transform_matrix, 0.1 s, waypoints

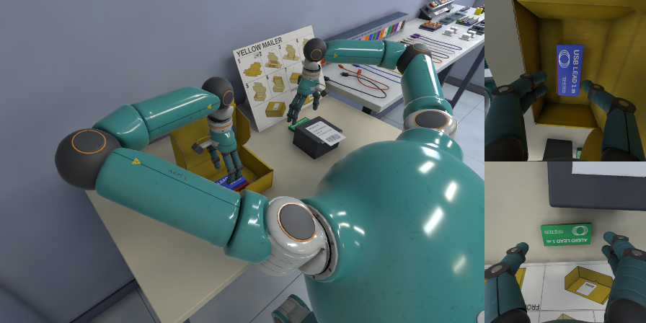R 510 -277 863, 0 -1 -100, -7 100 -1, 116, tips 0 -67 145, 12 66 147, -12 67 147. L 403 151 896, -4 0 -100, 100 3 -4, 53, tips 0 34 146, 12 -36 147, -12 -35 147. Base. Camera -66 436 1444, 59 -43 -68, -59 -81 0
right matrix: -0.998 -0.070 -0.001 0.510 -0.070 0.997 -0.008 -0.277 0.002 -0.008 -1.000 0.863; gripper: 0.116; thumb: 0.000 -0.067 0.145; index: 0.012 0.066 0.147; middle: -0.012 0.067 0.147
left matrix: -0.028 0.999 -0.043 0.403 1.000 0.028 0.001 0.151 0.002 -0.043 -0.999 0.896; gripper: 0.053; thumb: 0.000 0.034 0.146; index: 0.012 -0.036 0.147; middle: -0.012 -0.035 0.147
base: 0.000 0.000 0.000

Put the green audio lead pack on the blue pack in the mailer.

right matrix: -0.997 -0.072 -0.001 0.511 -0.072 0.997 -0.011 -0.275 0.002 -0.011 -1.000 0.859; gripper: 0.117; thumb: 0.000 -0.067 0.146
left matrix: -0.027 0.973 -0.230 0.347 1.000 0.028 -0.001 0.192 0.006 -0.230 -0.973 0.916; gripper: 0.055; thumb: 0.000 0.037 0.146; middle: -0.012 -0.036 0.147
base: -0.001 0.000 0.000
